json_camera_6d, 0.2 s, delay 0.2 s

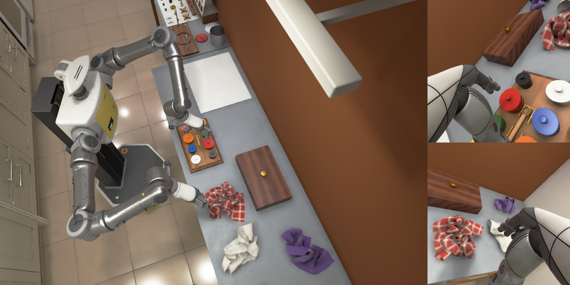R -101 242 1285, 3 46 89, 96 22 -15, 104, tips 9 -10 133, 25 112 135, 7 113 135, -11 113 131. L -90 -45 1591, 3 47 88, -99 -13 11, 104, tips 9 10 133, 25 -109 136, 7 -113 135, -11 -44 71. Base. Camera 2366, -3 -46 -89
{"right": {"position": [-0.101, 0.242, 1.285], "rotation": [0.262, -0.860, 0.438, 0.964, 0.218, -0.149], "gripper": 0.104, "thumb": [0.009, -0.010, 0.133], "index": [0.025, 0.112, 0.135], "middle": [0.007, 0.113, 0.135], "ring": [-0.011, 0.113, 0.131]}, "left": {"position": [-0.090, -0.045, 1.591], "rotation": [-0.168, 0.871, -0.462, -0.985, -0.133, 0.107], "gripper": 0.104, "thumb": [0.009, 0.010, 0.133], "index": [0.025, -0.109, 0.136], "middle": [0.007, -0.113, 0.135], "ring": [-0.011, -0.044, 0.071]}, "base": [0.000, 0.000, 0.000]}

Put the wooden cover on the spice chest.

{"right": {"position": [-0.100, 0.245, 1.285], "rotation": [0.262, -0.860, 0.437, 0.964, 0.219, -0.148], "gripper": 0.104, "thumb": [0.009, -0.010, 0.133], "index": [0.025, 0.112, 0.135], "middle": [0.007, 0.113, 0.135], "ring": [-0.011, 0.113, 0.131]}, "left": {"position": [-0.089, -0.043, 1.591], "rotation": [-0.168, 0.872, -0.460, -0.985, -0.133, 0.106], "gripper": 0.104, "thumb": [0.009, 0.010, 0.133], "index": [0.025, -0.112, 0.135], "middle": [0.007, -0.113, 0.136], "ring": [-0.011, -0.043, 0.070]}, "base": [0.010, -0.050, 0.028]}
